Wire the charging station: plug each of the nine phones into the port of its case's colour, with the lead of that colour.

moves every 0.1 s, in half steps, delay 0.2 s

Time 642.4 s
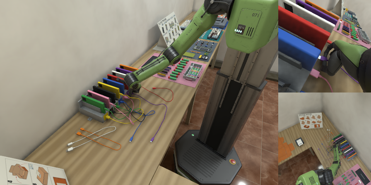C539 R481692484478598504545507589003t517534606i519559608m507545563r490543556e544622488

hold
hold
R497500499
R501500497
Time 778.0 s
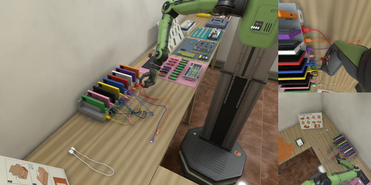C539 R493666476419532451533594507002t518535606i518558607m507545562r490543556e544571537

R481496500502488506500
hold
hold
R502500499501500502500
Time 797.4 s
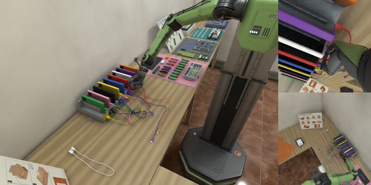C539 R478673481435509425510599504000t520536606i520557607m506545562r490543556e552590537

hold
hold
hold
hold
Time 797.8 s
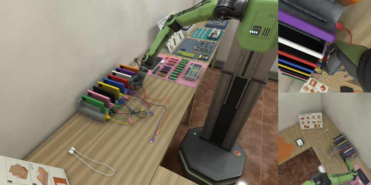C539 R478673480435508425509600502000t519536606i520557607m506545562r490543556e553591537

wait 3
R499500503499500498500t501515492i501487492m500500501
R499498504t502516491i502485491
R500498506497498497500t502517490i502485491
R500496506494498496500
R500496506492498496500
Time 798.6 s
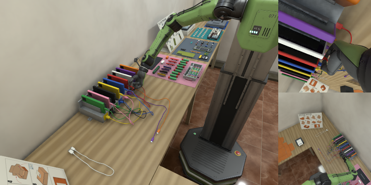C539 R478673481435508424511599501000t519537606i518557607m506545563r490543556e552590537

R500496506492498496500
R500498506493498498500
hold
hold
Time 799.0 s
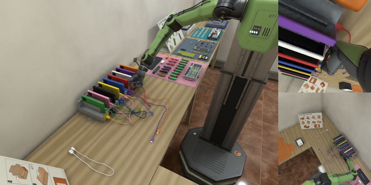C539 R478673482437506423513599496000t519537606i518557607m506545563r490543556e552590537

hold
hold
hold
hold
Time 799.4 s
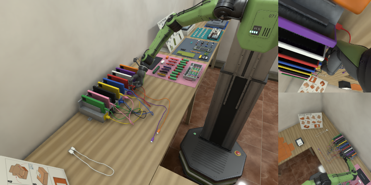C539 R478673482437505423513599496000t519537606i518557607m506545563r490543556e552591537

R497500503504500501500
R497500503507500502500
R496500501508500504500
R496500501508500504500
R495500504t502515491m500500499
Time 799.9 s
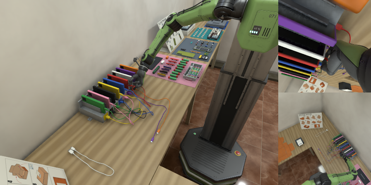C539 R478673482437507423512599499000t519537606i518558608m506545563r490543556e552590537

R495500504503500503500
hold
hold
hold
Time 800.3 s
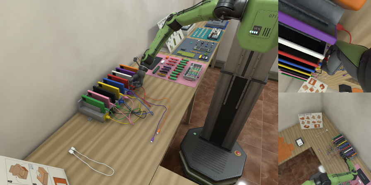C539 R478673481437508423510599501000t519537606i518558608m507545562r490543556e552590537

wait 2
R496502506t502518489i504482487
R494502506498500501500t502519489i504481487
R494502506501500502500
R494502506505500502500
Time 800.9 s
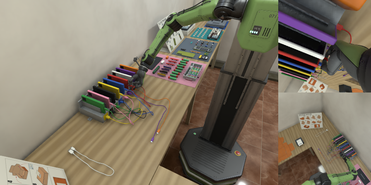C539 R478673482437507423510599500000t518537606i519557607m507545562r490543556e552590537

R494500506503500501500
R492500507498500501500
hold
hold
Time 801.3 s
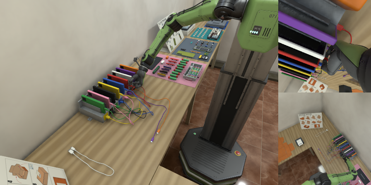C539 R478673482437506423510600500000t518537605i519558608m507545562r490543556e552591537

hold
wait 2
R494500506499502498500t504520487i505479484
Rt504521487
R492500507497504499500
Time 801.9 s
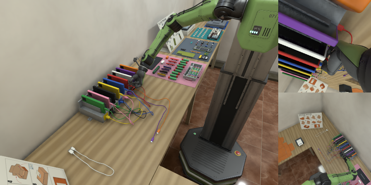C539 R478673482436506423510600500000t517538605i519558608m507545562r490543556e552591537

R490500508
R490500508498502501500
R493500509496500501500
hold
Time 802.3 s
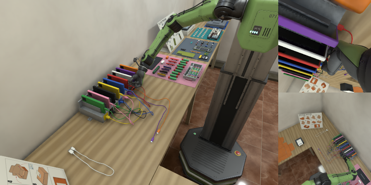C539 R477673482435505424511599498000t517538605i518558607m507545562r490543556e553592536

hold
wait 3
R497500503500500500500t503511495i502488493
R500500500t499500500i500499500
R502500499500498500500t500499500i500501500
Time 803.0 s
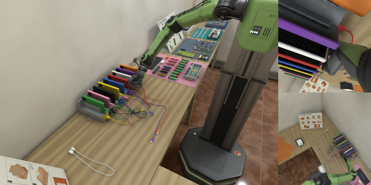C539 R477673482435504424510599496000t516538605i518558608m507545562r490543556e553593536

R504498501501498497500t500498500i500502500
R507498502501498497500t501497499i500503499
R510498503501496497500t500493501i499507499m500499503r500499502
R522498509500490494500t501493501i499507499m500498507r500498506
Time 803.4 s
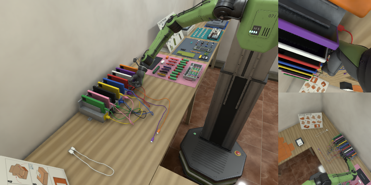C539 R477673483436505423512599496003t516535606i518561608m507545562r490543556e553591537

R534492511497484491500i499504500m500498507r500498507
R541480509490474484500t501498500m500499507r500498506
R542464500485468482500m500500505r500499505
R535450475481468477500
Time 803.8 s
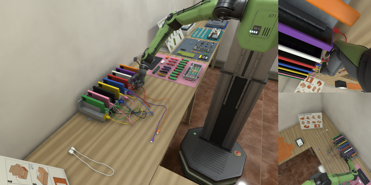C539 R484671484445506417519598495012t517528607i517567607m507543570r490541563e551587538

R520442444482476473500m500501502
R493458415489502476500
R471476402500528483500
R465488413503546484500
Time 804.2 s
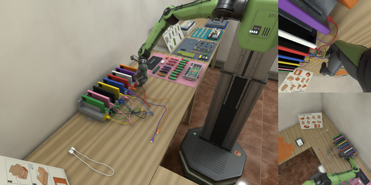C539 R488662474458505410536592488012t517528606i517567608m507544574r490540566e544579536

R471494436500552483500
R478496457498554484500
R483494470496554482500
R487494477493554481500
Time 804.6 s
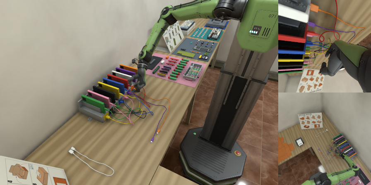C539 R481660460430512429540588475012t517528606i517567608m507544574r490540566e543579534

R494492483489554483500
R500492487487552481500
R504492492487552481500
R505492496484550480500
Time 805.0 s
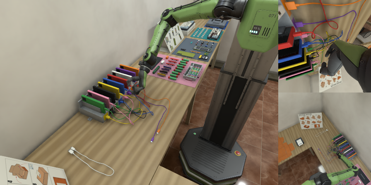C539 R478659458411519459538580454012t517528606i517567608m507544574r490540566e544583533

R508492497482550481500
R510492499479550482500
R513492502479550484500
R516492503478550485500
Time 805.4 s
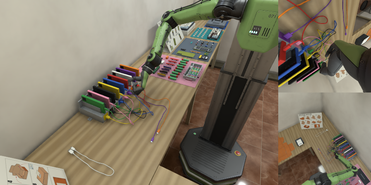C539 R480658458405529490528568432012t517528606i517567608m507544574r490540566e545586533

R518490502475550483500
R522492501475548483500
R522490501474548486500
R524492502474548486500
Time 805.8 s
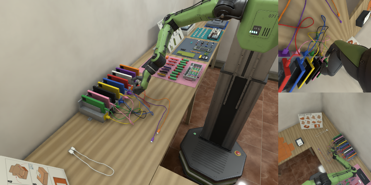C539 R484656460411542520505551414013t517528606i517567608m507544574r490540566e546590532

R526490501474548488500
R526490501473548489500
R528488501473548489500
R528486501471548489500
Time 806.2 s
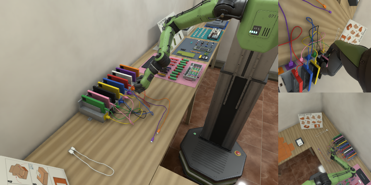C539 R489655461424553537481537409013t517528606i517567608m507544574r490540566e548594531

R530488500471548491500
R530486500471548491500
R530486500472548493500
R528486501475544494500
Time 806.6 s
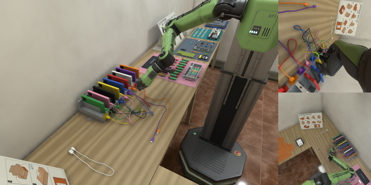C539 R496653462443567548452520415013t517528606i517567608m507544574r490540566e550598529

R525488499477538495500
R521488499482530496500
R515492499487522498500
R506494500493512498500
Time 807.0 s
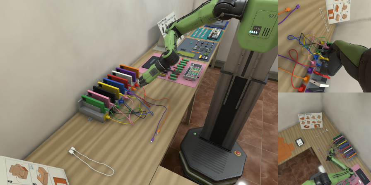C539 R502651462460577549430509429013t517528606i517567608m507544574r490540566e551601528

R503498501
hold
R500500500
hold
B505500501
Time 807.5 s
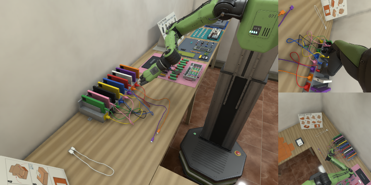C539 R503650462463579549426507433013t517528606i517567608m507544574r490540566e552602527

B513500502
B524500504
B534500506
B543500508
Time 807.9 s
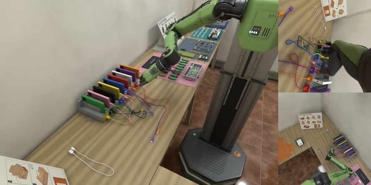C539 R500650456462579548427506432013t517528606i517567608m507544574r490540566e549602523

B550500509
B557501510
B563501511
B568501510
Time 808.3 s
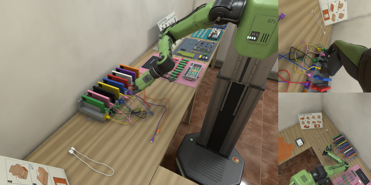C539 R488650434461579547429507430013t517528606i517567608m507544574r490540566e536602504

B571501510
B572501511
B572501511
B571501510
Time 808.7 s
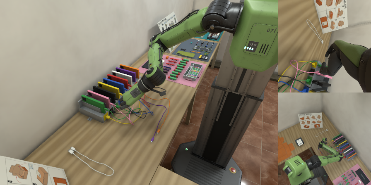C539 R474650408460579546431507428013t517528606i517567608m507544574r490540566e519602476

B568501511
B564501510
B559500509
B552500507
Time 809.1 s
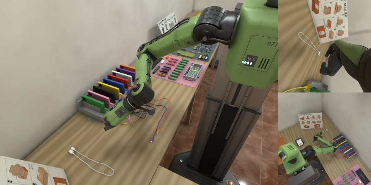C539 R460651379458579545433507426013t517528606i517567608m507544574r490540566e503602449

B544500507
B535500507
B526500504
B516500503
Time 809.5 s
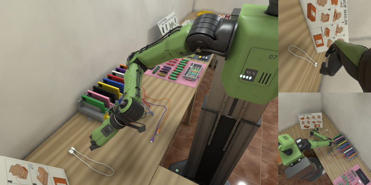C539 R451651358457579544435507425013t517528606i517567608m507544574r490540566e493602430

hold
hold
hold
hold
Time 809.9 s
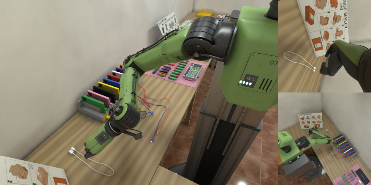C539 R450650355457579544435507424013t517528606i517567608m507544574r490540566e491602426

hold
hold
hold
hold
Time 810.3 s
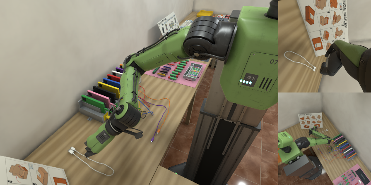C539 R450651355457579544435507424013t517528606i517567608m507544574r490540566e491602426

R500500500500500500500
R500500500
hold
hold
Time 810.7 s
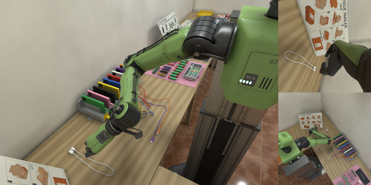C539 R450650355457579544435507424013t517528606i517567608m507544574r490540566e491602426

hold
R490500500496510501500
R476502503490520500500
R462506505484532502500
R454506506482540502500
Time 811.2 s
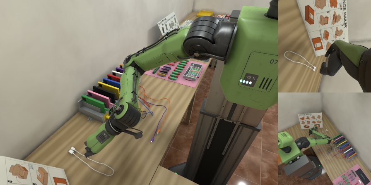C539 R449650356459580544432505427013t517528606i517567608m507544574r490540566e490602425

R448504508478546503500
R447502510477548505500
R447502512477550505500
R448502514477550507500
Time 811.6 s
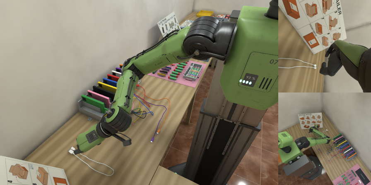C539 R438652357472586543411494454013t517528606i517567608m507544574r490540566e489605421

R450500514475548508500
R452498515476548510500
R454498515476548510500
R455498517476548510500
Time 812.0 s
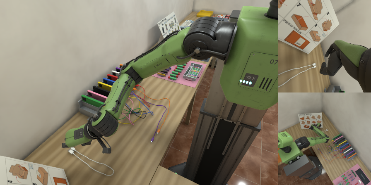C539 R430653359480591537402485485013t517528606i517567608m507544574r490540566e487606415

R455496517478548511500
R455496517478548511500
R459496518478548511500
R461496517478548513500
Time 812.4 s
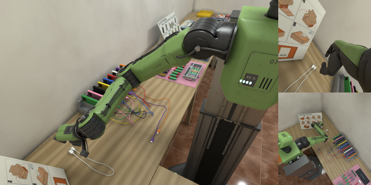C539 R420653362485595527405479522013t517528606i517567608m507544574r490540566e485607409

R463494519478550513500
R463494519478550513500
R465494518480548513500
R468494520481548515500
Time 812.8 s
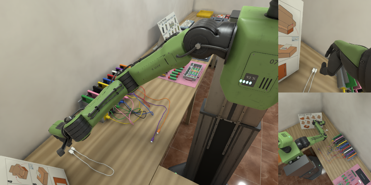C539 R412652365484597516421478557013t517528606i517567608m507544574r490540566e483608402

R472494521481550515500
R475492518482550512500
R477492518482550512500
R481494517484550512500
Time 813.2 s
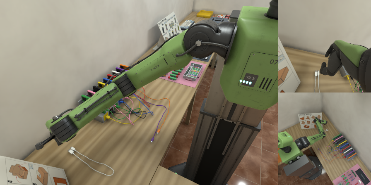C539 R405652368479597509449481584013t517528606i517567608m507544574r490540566e480606395

R486496518484552512500
R490494517486552511500
R493494514488552511500
R497494513488552511500
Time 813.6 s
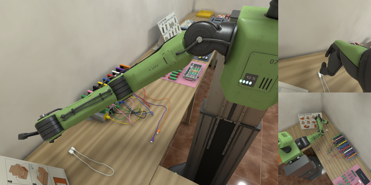C539 R401651372474596506484489598013t517528606i517567608m507544574r490540566e477604387

R502494510490552510500
R506494507492554508500
R511494504492554508500
R517494502493554506500
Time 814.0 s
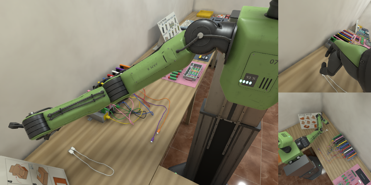C539 R400649374470595509522498598013t517528606i517567608m507544574r490540566e473599379

R522492499497554505500
R526490496499554504500
R529490493500548502500
R529490491500542500500
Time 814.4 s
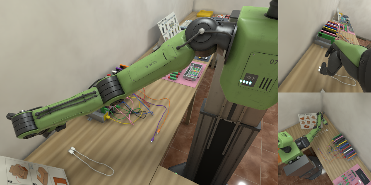C539 R404648375471594517558503582013t517528606i517567608m507544574r490540566e470593370

R525490492502534500500
R521492493502526500500
R511494495
R504498499500504500500
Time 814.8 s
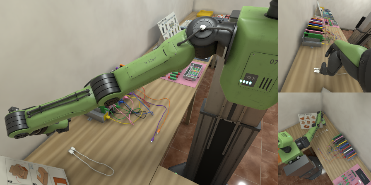C539 R409646373476594526578503562013t517528606i517567608m507544574r490540566e469587365

hold
hold
hold
R502504500e500506500
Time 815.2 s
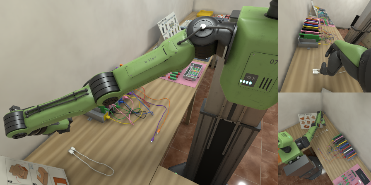C539 R410646373477594527581503559013t517528606i517567608m507544574r490540566e468587365

R502516500e500516500
R500530500e500530498
R500542498e500538498
R500552498e500542498
R500552500e500542498
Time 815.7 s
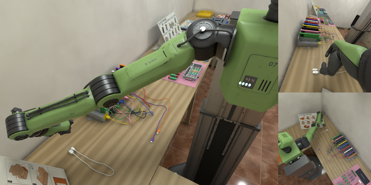C539 R411650373477594527581503559013t517528606i517567608m507544574r490540566e469592365

R500546500e500542500
R500540500e500542500
R500540500e500542500
R500540500e500542500
